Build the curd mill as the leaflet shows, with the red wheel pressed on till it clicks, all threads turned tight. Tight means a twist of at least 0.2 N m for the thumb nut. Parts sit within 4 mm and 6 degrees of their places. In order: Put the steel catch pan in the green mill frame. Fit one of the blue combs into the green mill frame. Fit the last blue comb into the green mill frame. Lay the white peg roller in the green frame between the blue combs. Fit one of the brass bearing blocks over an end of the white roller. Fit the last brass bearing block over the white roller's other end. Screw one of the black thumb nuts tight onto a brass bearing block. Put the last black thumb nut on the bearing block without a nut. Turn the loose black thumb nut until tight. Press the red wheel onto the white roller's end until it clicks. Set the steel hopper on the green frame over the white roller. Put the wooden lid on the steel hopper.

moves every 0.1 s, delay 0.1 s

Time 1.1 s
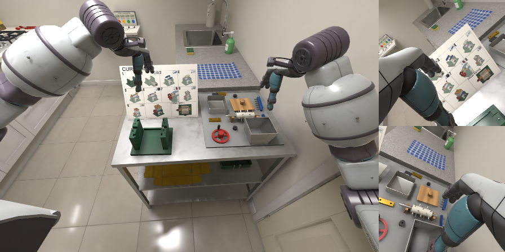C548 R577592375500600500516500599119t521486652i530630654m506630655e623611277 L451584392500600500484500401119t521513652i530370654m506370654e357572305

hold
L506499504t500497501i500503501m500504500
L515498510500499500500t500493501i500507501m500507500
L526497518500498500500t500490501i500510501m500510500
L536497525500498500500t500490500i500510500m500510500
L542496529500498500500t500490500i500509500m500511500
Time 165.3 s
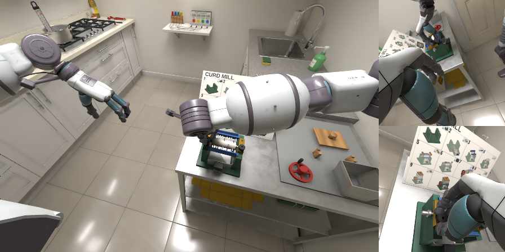C548 R516624344500600500562500578018t518539653i535575655m508580655e610544317 L421600353500600501400500507086t521494654i533387655m509386655e331546267

Rt503490500i500512499m501509499 Lt500490500i500510500m500511500
Rt502492501i499512499m501506500 Lt500491500i500510500m500511500
Rt501496501i499506500 Lt500492500i500511500m500511500
Ri499499500m501500500 Lt500492500i500511500m500511500
Rt501501500 Lt500491500i500511500m500510500
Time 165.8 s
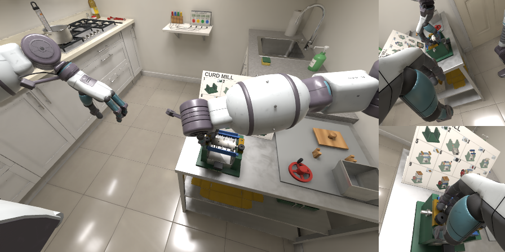C548 R516624344500600500562500578038t520530653i534588654m508588654e610544317 L421600353500600501400500507054t521479654i533404655m509404655e331546267

Lt500498500i500505500m500505500
Lt500497500i500503500m500503500
Lt500499499i500502499
Lt501491498i500505499m500505499
Lt500498500i500501500m500501500
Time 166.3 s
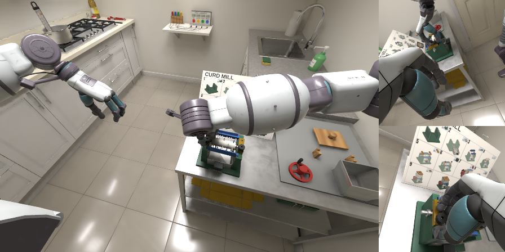C548 R516624344499600500562500578035t521531653i534585654m509588654e610544317 L421600353500600501400500507037t522471653i533414654m509413654e331546267

Lt500495499i500502500m500503499
Rm500499500 Lt499503501i500498501m500498501
Rm500498500 L501500500m500498500
L510500499i500498500
L521500498t500501500
R500492500m500499500 L536501496
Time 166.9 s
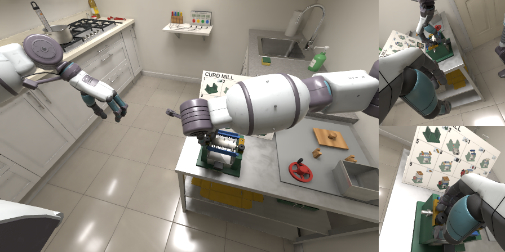C548 R516624344500600500562500578034t521531653i534585654m509586654e610544317 L424600353500600501400500507038t521471653i533413655m509413654e332547268

R501481500e500479500 L548501495500501500500
R507470503500498500500e506459496 L554501494
R515464507500495500500e517458488 L556501494
R527468511499490500500e534470475 L556502493500501499500
R539477516499486500500e547480464 L556502493
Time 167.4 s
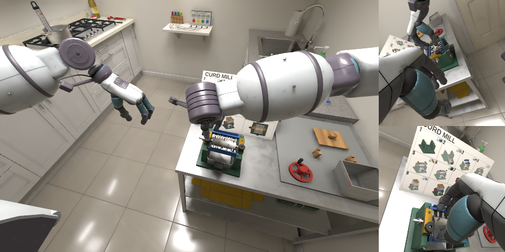C548 R522610347500600499556501583034t521531653i534585654m509585654e618528312 L454601349500600501400500509038t521471653i533413654m509412654e341559286

R545480520500483500500e553491455 L557500494
R546482520500483501500e552499452 L557502494
R546482520501483501500e548497450 L556503494500501500500
R545482520501483500500e542496450 L555504493
R544481520501483500500e536496451 L555504493
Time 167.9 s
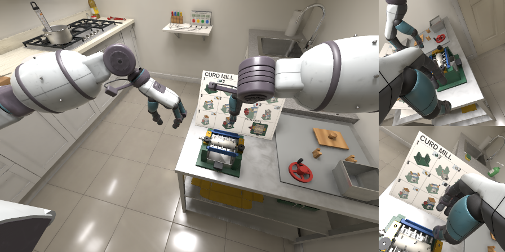C548 R544601356500600499530501595034t521531653i534585654m509585654e639525292 L481602346499600500400499510038t521471653i533413654m509412654e353568302

R545481520500484501500e531497453 L555505493
R546484520500484501500e527500457 L555508492500501499500
R546482521501484501500e522500461 L555506493e542512529
R545482521500483500500 L554508492e543511527
R545481521500483500500 L554508492e545512525
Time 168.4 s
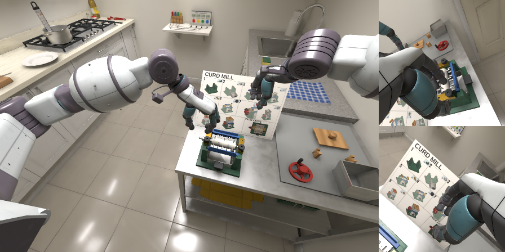C548 R570590369501600499496501600034t521531653i534585654m509585654e656523265 L514606342500600500401500510038t521471653i533413654m509412654e381577324

R544483520500484501500 L554511491e547514523
R544482520501484501500 L554511492500501499500
R544482519501484500500 L554511492
R542484518500485500500 L554512491
R533486515500487500500 L554512491
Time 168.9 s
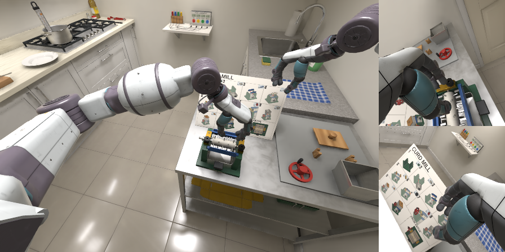C548 R594580379500600499467501594034t521531653i534585654m509585654e660525257 L543612337500600500401500511038t521471653i533413654m509412654e408584335

R523490511500491500500 L553512491
R512496506500495500500 L553512491
R504499502 L553512491e550506506
L553512492501501499500e550504504
R500499500 L554512492e550505501
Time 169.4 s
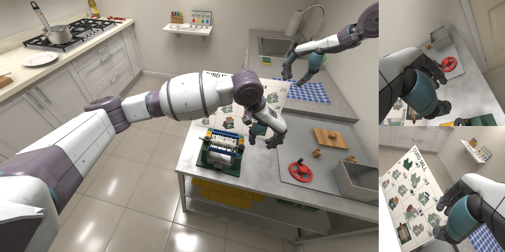C548 R600577382500600499458501591034t521531653i534585654m509585654e661525257 L573618333500600500401500512038t521471653i533413654m509412654e436588340

L554512492e550506498
L554513491e550505496
L553513492e549504494
L553514492e549504491
L552517492500501499500e548503489
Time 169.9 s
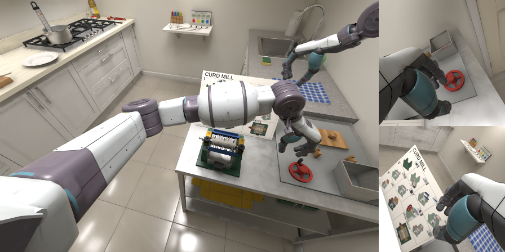C548 R600577382500600499458501591034t521531653i534585654m509585654e660525257 L602625328500600500401500512038t521471653i533413654m509412654e465589337

L550522492e544491493
L543530494e535480499
L534536496e528488497
L519536499e515505493
L505531500e504513493
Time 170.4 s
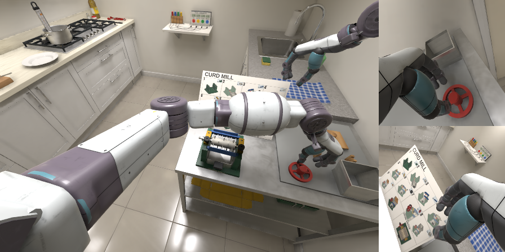C548 R600578382500600499458501591034t521531653i534585654m509585654e660525257 L623640324500600500401500513038t521471653i533413654m509412654e484585334

L499517502
L498507501
hold
hold
hold
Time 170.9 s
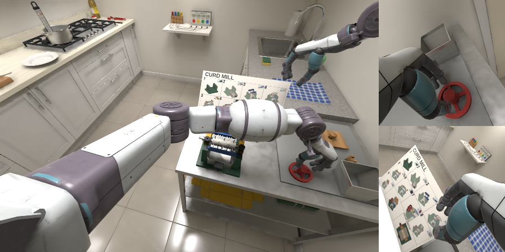C548 R600577382500600499458501591034t521531653i534585654m509585654e661525257 L623645325501600500401501513038t521471653i533413654m509412654e484588333

hold
L498507497
L497515495
L498519496
L500517499
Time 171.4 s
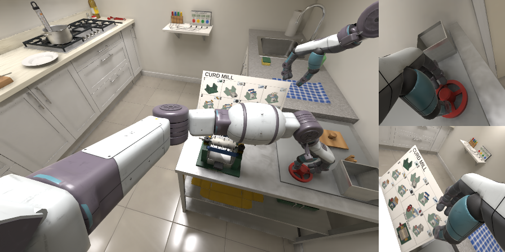C548 R600578382500600499458501591034t521531653i534585654m509585654e661525257 L622650324501600500401501513038t521471653i533413654m509412654e483591332

L500512500
hold
hold
hold
Lt500498500i500501500m500501500
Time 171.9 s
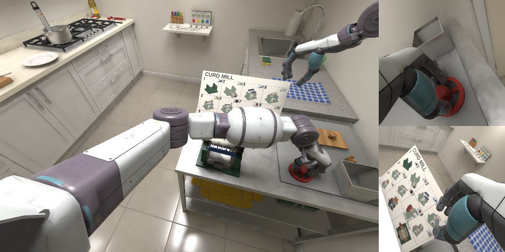C548 R600577382500600499458501591034t521531653i534585654m509585654e661525257 L622653324501600500401501513038t521471653i533413654m509412654e483592331

Lt500495500i500504500m500504500
Lt500495500i500504500m500504500
Lt500496500i500504500m500505500
Lt500496500i500504500m500504500
Lt500496500i500504500m500504500
Lt500501500i500502500m500505500
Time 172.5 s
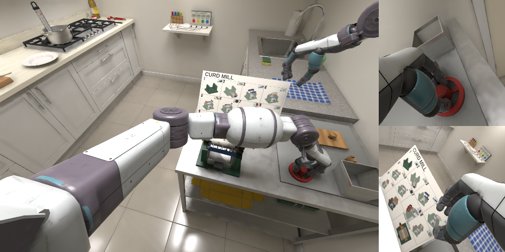C548 R600577382500600499458501591034t521531653i534585654m509585654e661525257 L622653323501600500401501513026t521465653i534418655m509419654e483592331

Lt500494498i500503499m500502499
Lt502481494i499509497m500507496
Lt503469490i498513496m499512495
Li498513496m499512495
Li498514496m499513495
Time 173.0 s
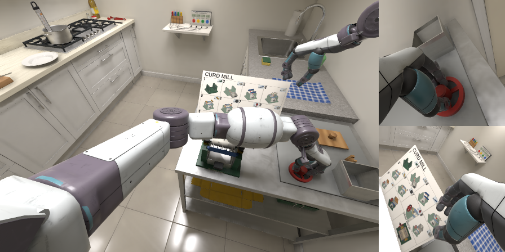C548 R600577382500600499458501591034t521531653i534585654m509585654e661525257 L622653323501600500401501513022t521463653i534420654m509420654e483592331

Lt503471490
Li498515495
Lt503470489i498516495m500514494
L500498500
L500488500t504469488m500515494
L498476501499499500500i497516495m499515494
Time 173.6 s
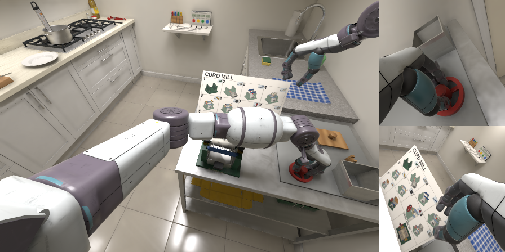C548 R600577382500600499458501591034t521531653i534585654m509585654e661525257 L622653323501600500401501513021t521462653i535420654m509420654e483592331

L489471507497494497500
L480472513494489495500e467498511
L473477517491486494500e460504510
L472479518491485493500
L471484518491484493500
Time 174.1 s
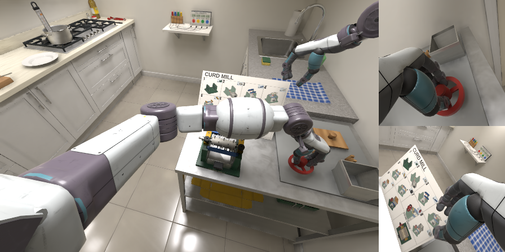C548 R600577382500600499458501591034t521531653i534585654m509585654e661525257 L614638329509599491400509496021t522462653i534419654m508420654e466592336

L472483518491484493500
L472483517491485493500
L472484516491485493500
L471484517491484493500
L471483517491484494500e464511493
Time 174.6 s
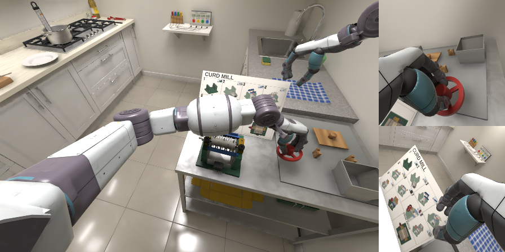C548 R600577382500600499458501591034t521531653i534585654m509585654e661525257 L599629338527594480408518465021t522462653i534419654m508420654e444600334

L472483517491485494500e466510492
L472483517491485493500e467511490
L472485516491485493500
L472484516491485493500
L471484516491485494500
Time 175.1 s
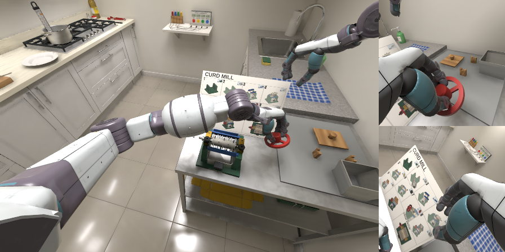C548 R600578382500600499458501591034t521531653i534585654m509585654e661525257 L584620347545586475425521437021t522462653i534419654m508420654e426606328

L470485515490485494500
L470485514489485494500
L469486512489486494500t503469488i497518494
L468487511488487494500e474507486
R499501498500499500500 L467489510487487495500e474505487
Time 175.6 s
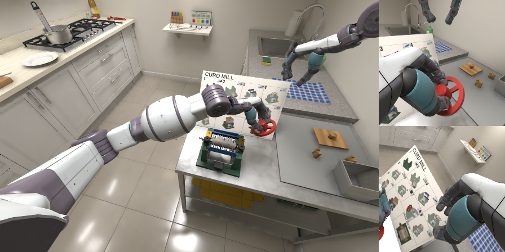C548 R600577382500600499458501591034t521531653i534585654m509585654e661525257 L568611354562574474448513415021t522462653i534420654m508420654e412612319

R493506493500496500500 L467489508486488495500e475504487
R485511486500493500500e502501495 L466491507485489495500e474503486
R476518477500489500500e503504492 L466491505484491495500
R470522470500486500500e504508491 L465492504484492496500
R467525467500484500500e504510492 L465494502483492496500
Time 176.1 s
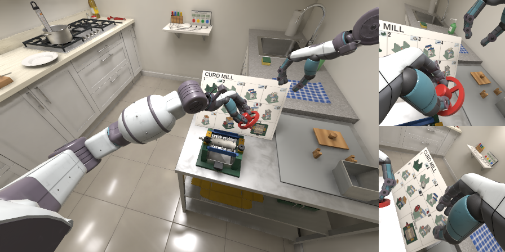C548 R592583375501600500447501585034t521531653i534585654m509585654e662527254 L550605358574559469467492406021t521462653i534420654m508420654e397613312

R466528467500483500500e503510495 L465496501483493496500
R465526467500483501500 L465494502483493496500
R465526467499483501500 L464495502482494496500
R466527467499484501500 L464497500482494496500
R465526467499484501500 L464496500483494496500
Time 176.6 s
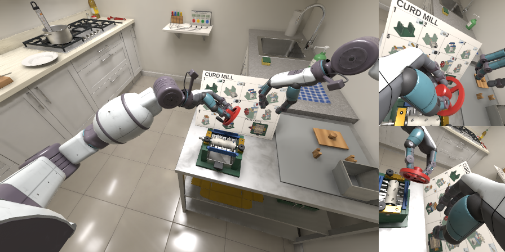C548 R574598357501600500423501564034t521531653i534585654m509585654e663533252 L531602359583542463478463410021t521462653i534420654m508420654e382611303

R465526466500483501500e498507506 L465496499483494496500
R466527467500483501500 L465496499482494496500
R468527469499484500500 L465496500482494496500
R471526471499486500500 L465495501483494496500
R478523480500490501500 L465498500483494496500
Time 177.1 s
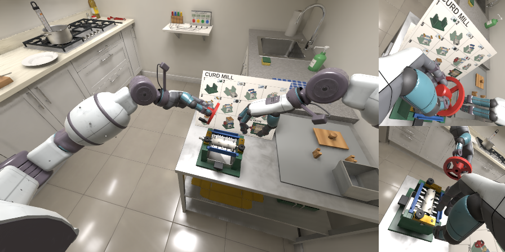C548 R556612339501600500408501538034t521531653i534585654m509585654e662538257 L512598358590522463485437424021t521462653i534420654m508420654e367606293

R488520488500494501500 L465501499482494496500
R495512494 L465508499482494496500
L466517499483494496500
L472533498486495496500
L480547499490497497500
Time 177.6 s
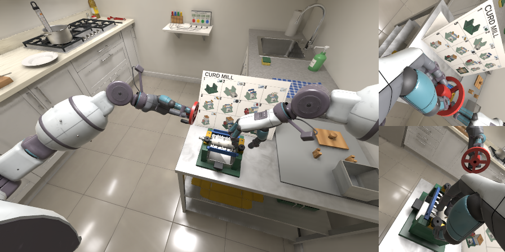C548 R551619334500600501405500531034t521531653i534585654m509585654e661541258 L495601358595506469487418444021t521462653i534419654m508420654e357602282

L490554500495498499500
L498554500
L509551497
L517544494
L522526493500500500500
